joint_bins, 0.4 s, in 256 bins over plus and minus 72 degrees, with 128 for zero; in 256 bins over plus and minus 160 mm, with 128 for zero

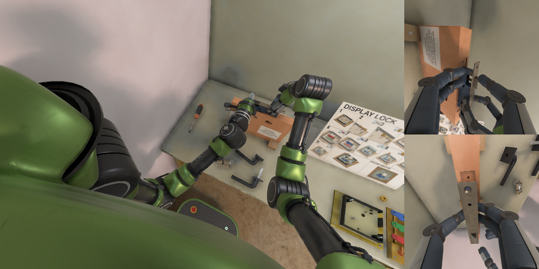R joints -13 29 99 5 -86 -159, 640 -34 230, -3 30 -95, -100 -1 3, 7, tips 0 -13 145, 12 12 146, -12 11 146. L joints -28 -3 119 -58 -34 -127, 607 58 247, 82 -2 -57, 57 4 82, 24, tips 0 20 145, 12 -21 147, -12 -21 147. Torso joints 637. Base. Camera 92 30 825, 43 22 -88, 46 -89 0

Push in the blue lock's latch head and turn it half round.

128 128 128 128 128 128 0 128 128 128 128 128 128 128 128 128 140 153 128 182 75 95 18 128 124 128 128 133 128 128 133 128 128 128 128 128
